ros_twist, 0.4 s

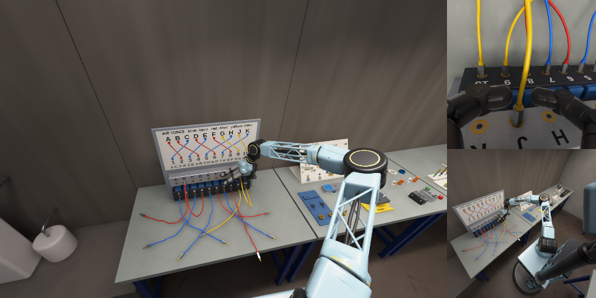R 795 -37 193, 11 26 -96, -10 96 25, 20, tips 0 -23 157, 30 118 163, 0 21 160, -30 123 159. Base. Head -9 36. Camera 27 190 1003, 80 -12 -58, -15 -99 0

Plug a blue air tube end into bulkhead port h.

twist: {linear: {x: -0.013, y: 0.005, z: 0.026}, angular: {x: 0.00, y: 0.00, z: 0.04}}
gripper: {position: 0.018}
thumb: {thumb_x: 0.000, thumb_y: 0.003, thumb_z: 0.001}
index: {index_x: 0.000, index_y: 0.010, index_z: -0.008}
middle: {middle_x: 0.000, middle_y: 0.000, middle_z: 0.000}
ring: {ring_x: 0.000, ring_y: 0.002, ring_z: -0.003}
cmd_vel: {linear: {x: -0.001, y: 0.000}, angular: {z: -0.001}}
head: {pan: 0.00, tilt: 0.00}
